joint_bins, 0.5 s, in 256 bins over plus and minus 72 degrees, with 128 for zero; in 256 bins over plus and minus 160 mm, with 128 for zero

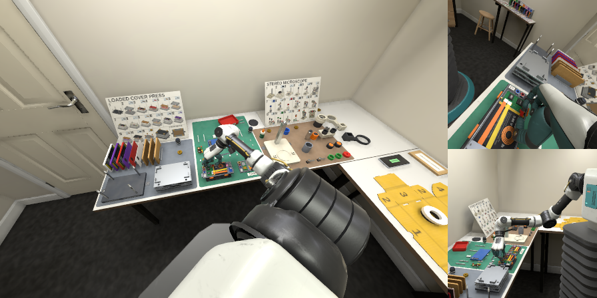R joints 10 37 85 72 -83 -58, 412 -361 820, -12 7 -99, 55 84 -1, 13, tips 18 27 107, 18 65 108, 6 44 65, -10 41 58, -21 41 53. Torso joints 405. Base. Head -47 49. Camera 49 -62 1504, 45 -48 -76, -73 -69 0

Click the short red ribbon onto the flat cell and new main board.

128 127 126 127 128 126 0 128 128 128 128 128 128 128 128 128 128 128 128 128 128 128 128 128 128 128 128 128
